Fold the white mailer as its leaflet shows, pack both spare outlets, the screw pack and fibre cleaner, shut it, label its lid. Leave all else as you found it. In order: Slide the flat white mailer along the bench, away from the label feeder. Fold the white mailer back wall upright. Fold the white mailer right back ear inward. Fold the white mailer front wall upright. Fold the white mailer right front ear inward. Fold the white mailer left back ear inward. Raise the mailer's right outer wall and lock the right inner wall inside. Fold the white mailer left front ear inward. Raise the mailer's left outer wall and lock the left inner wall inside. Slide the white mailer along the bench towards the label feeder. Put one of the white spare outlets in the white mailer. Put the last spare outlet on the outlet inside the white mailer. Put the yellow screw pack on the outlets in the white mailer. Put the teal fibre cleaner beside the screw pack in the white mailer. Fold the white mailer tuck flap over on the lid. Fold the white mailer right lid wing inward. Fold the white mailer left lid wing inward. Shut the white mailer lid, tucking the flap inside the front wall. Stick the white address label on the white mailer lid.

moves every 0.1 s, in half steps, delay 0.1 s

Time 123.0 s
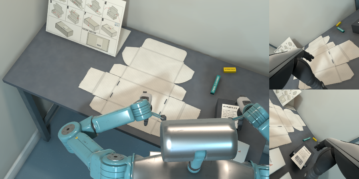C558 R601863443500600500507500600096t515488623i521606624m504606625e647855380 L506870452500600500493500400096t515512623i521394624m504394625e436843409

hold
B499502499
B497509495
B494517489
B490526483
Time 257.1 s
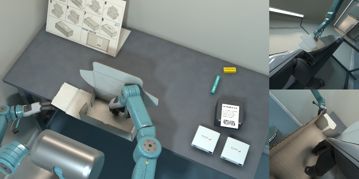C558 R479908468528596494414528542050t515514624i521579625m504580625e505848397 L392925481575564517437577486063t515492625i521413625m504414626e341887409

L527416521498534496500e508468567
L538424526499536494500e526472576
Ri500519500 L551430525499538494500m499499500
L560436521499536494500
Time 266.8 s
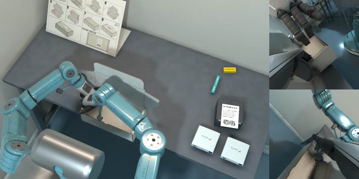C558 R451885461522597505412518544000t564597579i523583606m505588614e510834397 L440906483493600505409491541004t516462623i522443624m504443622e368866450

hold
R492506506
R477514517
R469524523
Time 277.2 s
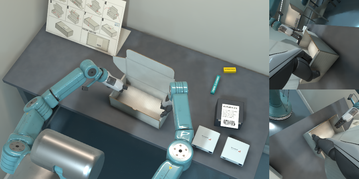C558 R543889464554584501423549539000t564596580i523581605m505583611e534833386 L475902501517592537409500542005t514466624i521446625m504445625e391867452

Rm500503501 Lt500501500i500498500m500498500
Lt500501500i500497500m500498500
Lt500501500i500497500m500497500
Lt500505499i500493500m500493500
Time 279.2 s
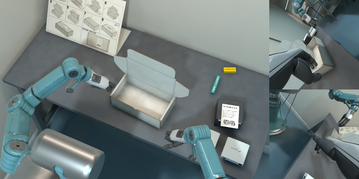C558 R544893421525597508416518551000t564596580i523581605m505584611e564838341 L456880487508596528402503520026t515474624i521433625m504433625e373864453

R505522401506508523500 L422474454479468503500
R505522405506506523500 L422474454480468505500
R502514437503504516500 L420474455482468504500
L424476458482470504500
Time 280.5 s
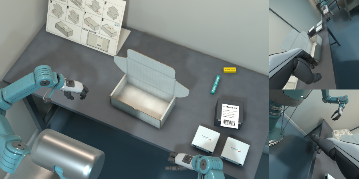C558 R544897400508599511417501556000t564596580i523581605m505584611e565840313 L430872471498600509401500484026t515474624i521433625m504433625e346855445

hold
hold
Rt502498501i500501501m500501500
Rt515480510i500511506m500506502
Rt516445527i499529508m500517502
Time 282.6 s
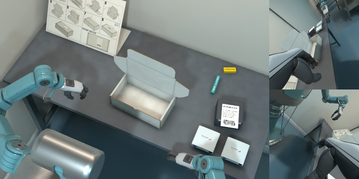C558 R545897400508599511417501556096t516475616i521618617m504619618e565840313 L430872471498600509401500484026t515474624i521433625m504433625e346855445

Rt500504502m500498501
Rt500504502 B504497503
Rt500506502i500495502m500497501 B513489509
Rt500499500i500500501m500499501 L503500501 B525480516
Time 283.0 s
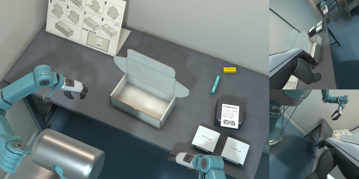C558 R545897401508599511417501556096t516478618i521615619m504616620e566840314 L430872472498600509401500483026t515474624i521433625m504433625e347855445

Rt500501500i500499500 B536473522
Rt500497499i500502499m500501500 B543468526
Rt500499500 B545465528
Rt500499500 B544466527
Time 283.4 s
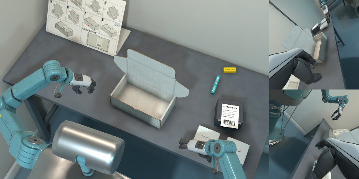C558 R557897415508599512414501551096t516479618i521614619m504615620e584840330 L438872478498600509403500477026t515474624i521433625m504433625e357855446

B539470525
B531476520
B521484513
B509494506
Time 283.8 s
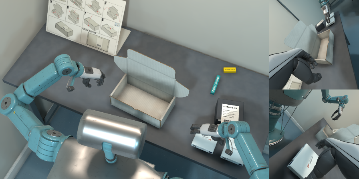C558 R573897434506599512410501544096t515478618i521615619m504616620e604840350 L449872488497600508405499470026t515474624i521433625m504433625e369855449

hold
hold
hold
hold
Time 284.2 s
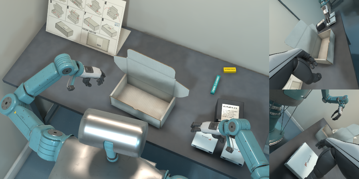C558 R573897435507599512410501543096t515478618i521615619m504616620e606840353 L448872488497600508405500469026t515474624i521433625m504433625e370855450

hold
hold
R497518497
R495534495
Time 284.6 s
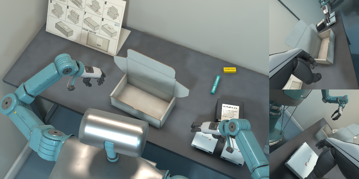C558 R573897435507599512410501543096t515478618i521615619m504616620e606840353 L449872488497600508405500469026t515474624i521433625m504433625e370855450

R495538497
R498530501
R500518500
hold
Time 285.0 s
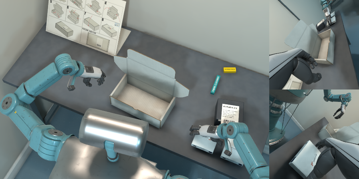C558 R572904435506599512410501543096t515478618i521615619m504616620e606842353 L449872488497600508405500469026t515474624i521433625m504433625e370855450

hold
Rt500503502i500498502m500497502
Rt500508505i500492505m500491505
Rt500511506i500487507m500488505
Rt500513505i500486505m500488503
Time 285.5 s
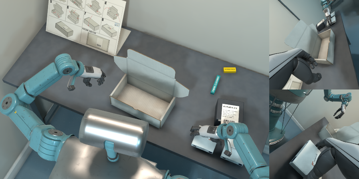C558 R572905435506599512410501543096t515481620i521613621m504612622e606842353 L449872489497600508405500469026t515474624i521433625m504433625e370855450

Rt500505501i500496502m499500500
Rt500512503i500493502m500501500
Rt501521505i500490503m500499500
Rt501523504i499488503m500496500
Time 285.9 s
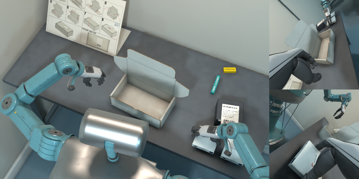C558 R572905435506599512410500543096t515486622i521606624m504605625e606842353 L449872488497600508405500469026t515474624i521433625m504433625e370855450

Rt501522504
Rt501521504
Rt501519504
Rt501518504i500489503
Rt501517504i500490503m500501500
R500498500
R500474500
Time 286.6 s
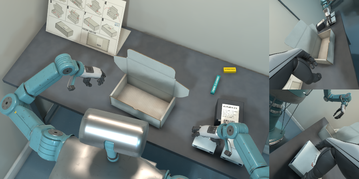C558 R572905435506599512410500543096t515486622i521606624m504602625e606842353 L449872488497600508405500469026t515474624i521433625m504433625e370855450

R497446503
R481426514
R462420527500502500500
R440436544
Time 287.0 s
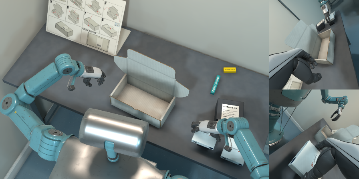C558 R571895436506599512410500543096t515486622i522605624m504602625e606840354 L449872488497600508405500469026t515474624i521433625m504433625e370855450

R425456557501502502500t502518504e492490575
R414474564500504500500e486492589
R412482564e480494591
R410490565e472498593
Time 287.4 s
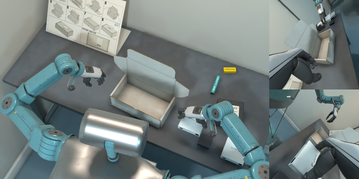C558 R556885447507599512411501545096t515487622i521605624m504602625e605838368 L449872489497600508405500469026t515474624i521433625m504433625e370855450

R412490564502502501500e465498591
R412494564502504501500e459498589
R412496564e452498586
R410496565500502500500e443496587
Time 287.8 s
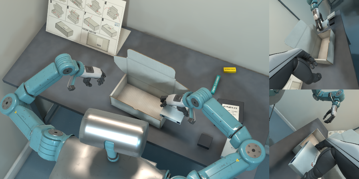C558 R534883462507599512412500547096t515487622i522605624m504602625e597837388 L449872488497600508405500469026t515474624i521433625m504433625e370855450

R410498565500502500500e436496583
R410500565502504499500e431498578
R412504564e426500571
R415516561502502501500e424506563
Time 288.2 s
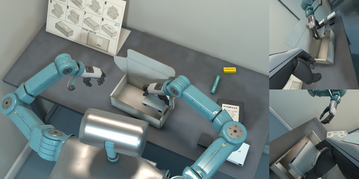C558 R515883476508599512413501549096t515487622i522605624m504602625e584836406 L449872488497600508405499469026t515474624i521433625m504433625e370855450

R426530554501502502500
R455560533
R487584512
R502596499
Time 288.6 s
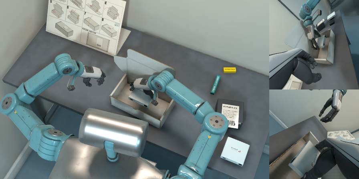C558 R502892486507599511413501550096t515487623i522606624m504602625e569840417 L449872489497600508405500469026t515474624i521433625m504433625e370855450

R504594499502500499500
R500570500e493532496
R500542500t501514503i499493502
R501518498t500505501i500498501
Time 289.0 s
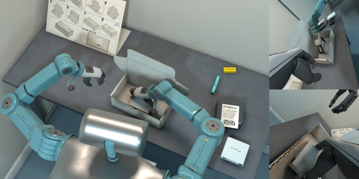C558 R503908486507599512413500550096t515487623i521606624m504602625e567850416 L449872489497600508405500469026t515474624i521433625m504433625e370855450

Rt500499500i500501500
Ri500501500m500502500
Rt500498500i500501500m500503500
Rt500499500i500502499m500503500
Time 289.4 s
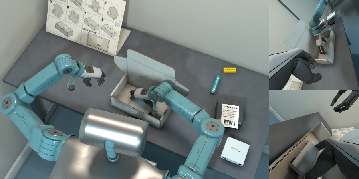C558 R503910485507599512413500550096t515484622i521608623m504603625e567851416 L449872489497600508405500469026t515474624i521433625m504433625e370855450

Rt500496498i500508496m500506498
Rt500493495i500510493m500509496
Rt500495497i500505497m500507497
Rt500499498i500500499
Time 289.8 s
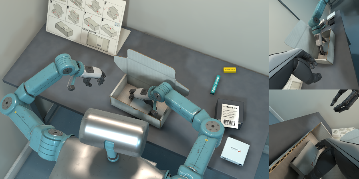C558 R503910485507599512413500550096t515481620i521614620m504610623e567851416 L449872489497600508405500469026t515474624i521433625m504433625e370855450

Rt500502501i500497502
hold
hold
hold
hold
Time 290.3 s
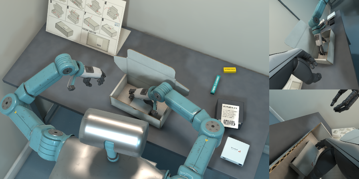C558 R503910485507599512413500550096t515480619i521613620m504613622e567851416 L449872488497600508405500469026t515474624i521433625m504433625e370855450

Re498510499
R498500501e494534493
R498500501e490552488
Re485556485
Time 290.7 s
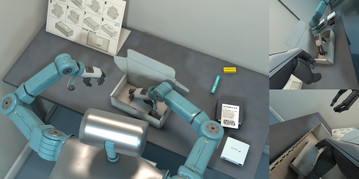C558 R503910485507599512413500550096t515481619i521613620m504613622e567854415 L449872488497600508405500469026t515474624i521433625m504433625e370855450

Re481554485
Re477554486
Re473552485
Re467550486
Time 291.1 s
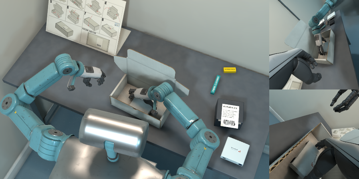C558 R503910485507599512413500550096t515481619i521613620m504613622e563865412 L449872488497600508405500469026t515474624i521433625m504433625e370855450

Re465546487
R500500500e474532491
hold
hold
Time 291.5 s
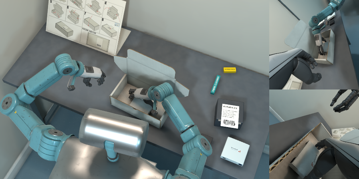C558 R503910485507599512413500550096t515481619i521613620m504613622e557875410 L449872488497600508405500469026t515474624i521433625m504433625e370855450

hold
R499472498
R499444498
R499430498
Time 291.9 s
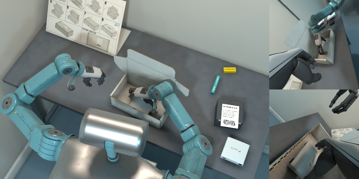C558 R503906485507599512413500550096t515481619i521613620m504613622e557874410 L449872489497600508405500469026t515474624i521433625m504433625e370855450

R499432496
R497432497
R503434495t500498499i500502499m500502499
R531446479
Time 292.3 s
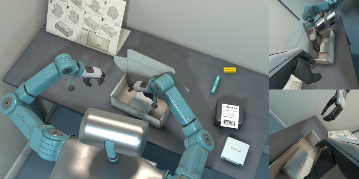C558 R502891485507599512413500550096t515481619i521613620m504613621e558868413 L449872489497600508405500469026t515474624i521433625m504433625e370855450

R565462459m500502499
R584478445500498500500t500499499
R589490441
R589496441498498501500
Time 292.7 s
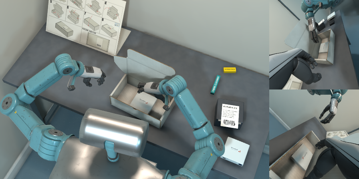C558 R516884476507599513413500549096t515479618i521615619m504616620e568867408 L449872488497600508405500469026t515474624i521433625m504433625e370855450

R590498443498498501500
R592500443498496501500
R591502441
R591502441
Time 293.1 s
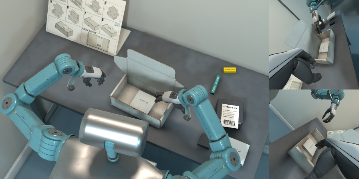C558 R535883463506599513412500547096t515479618i521615619m504616620e582869395 L449872489497600508405500469026t515474624i521433625m504433625e370855450

R592500443499498498500
R590500443
R589502441498498501500
R589504441498498501500
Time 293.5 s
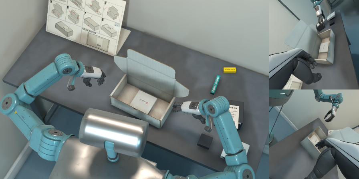C558 R555884451507599513411500546096t515479618i521615619m504616620e593868378 L449872489497600508405500469026t515474624i521433625m504433625e370855450

R590504443
R590506443499498498500
R589508441
R591510441498498501500
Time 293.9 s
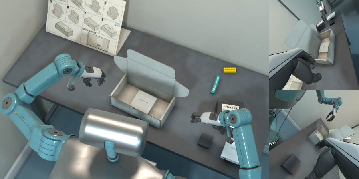C558 R574885439507599513411500545096t515479618i521615619m504616620e599864361 L449872489497600508405500469026t515474624i521433625m504433625e370855450

R590512443498498501500
R588518444
R584528445499498498500
R572548455
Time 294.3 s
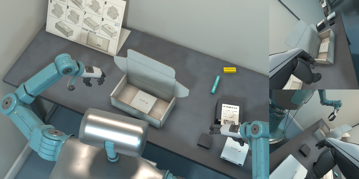C558 R593888426506599513410500544096t515479618i521615619m504616620e602858347 L449872489497600508405500469026t515474624i521433625m504433625e370855450

R555562466500498500500
R530546481
R510518493
hold
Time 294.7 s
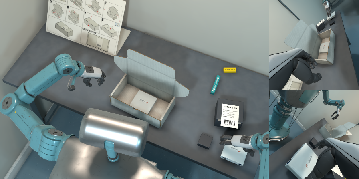C558 R603898420505599513410499543096t515479618i521615619m504616620e602856340 L449872489497600508405500469026t515474624i521433625m504433625e370855450

hold
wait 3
R498498501
hold
hold
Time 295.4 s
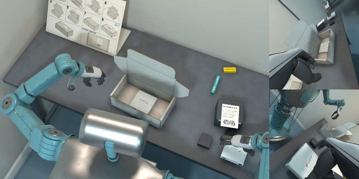C558 R602897420506599513410500543096t515479618i521615619m504616620e602856340 L449872488497600508405500469026t515474624i521433625m504433625e370855450

hold
R501518502
R499536502
R499538502
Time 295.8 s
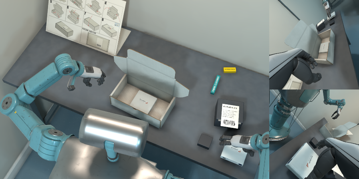C558 R602900420506599513410500543096t515479618i521615619m504616620e602857340 L449872488497600508405500469026t515474624i521433625m504433625e370855450

R500530500
R500518500
hold
hold
